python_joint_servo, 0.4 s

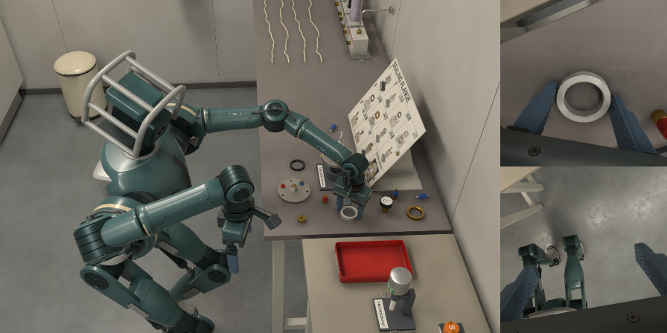R joints -16 139 42 91 -42 101 -148, 388 -278 358, 0 0 -100, 0 -100 0, 110. L joints 95 19 -113 48 -72 77 -83, 621 196 14, 0 0 -100, -94 33 0, 59. Torso joints 247. Base. Camera 615 -1007 1337, -19 70 -69, 97 23 -3
right.servo_j([-0.286, 2.434, 0.731, 1.584, -0.729, 1.768, -2.588])
right.gripper.move(0.110)
left.servo_j([1.660, 0.325, -1.974, 0.844, -1.257, 1.351, -1.443])
left.gripper.move(0.059)
torso.move(0.247)
base.move(0.000, 0.000, 0.000)

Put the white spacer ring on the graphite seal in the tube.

left.servo_j([1.671, 0.328, -1.971, 0.850, -1.256, 1.361, -1.442])
left.gripper.move(0.045)
